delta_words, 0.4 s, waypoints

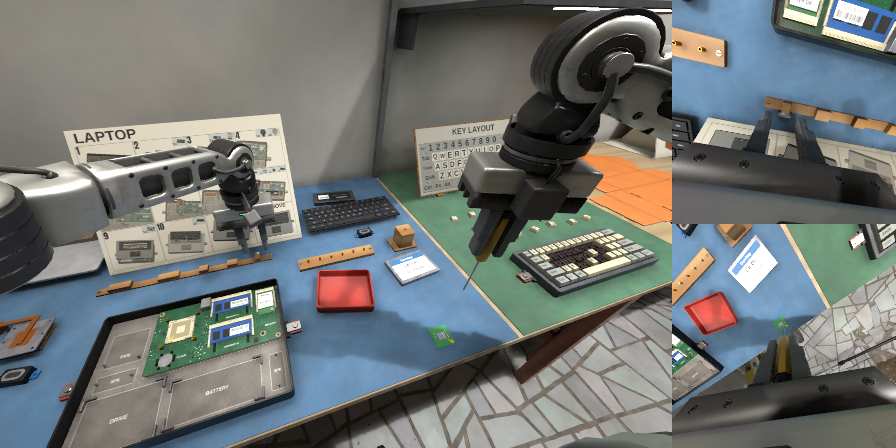R 204 229 238, 0 100 0, 99 0 -10, 16. L -185 389 404, 0 100 0, -96 0 -29, 33. Base. Head -17 39. Camera 424, 0 63 78, 100 0 0

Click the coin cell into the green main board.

R right 0 close 16 L left 1 down 16 tipaway 0 B500500500
